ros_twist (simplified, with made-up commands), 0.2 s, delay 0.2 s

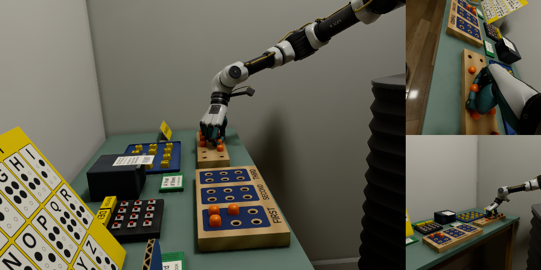R 372 -510 27, 0 0 -100, 83 56 0, 8, tips 18 30 106, 18 62 107, 7 44 69, -10 40 61, -21 39 55. Base. Camera 945 370 365, -49 -83 -27, -85 52 -6

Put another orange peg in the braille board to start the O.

twist: {linear: {x: 0.073, y: 0.021, z: 0.101}, angular: {x: 0.00, y: 0.00, z: 0.00}}
gripper: {position: 0.004}
thumb: {thumb_x: 0.000, thumb_y: 0.000, thumb_z: 0.000}
index: {index_x: 0.000, index_y: 0.000, index_z: 0.000}
middle: {middle_x: 0.000, middle_y: 0.000, middle_z: -0.005}
ring: {ring_x: 0.000, ring_y: 0.001, ring_z: -0.006}
little: {little_x: -0.001, little_y: 0.004, little_z: -0.010}
cmd_vel: {linear: {x: 0.000, y: 0.000}, angular: {z: 0.00}}
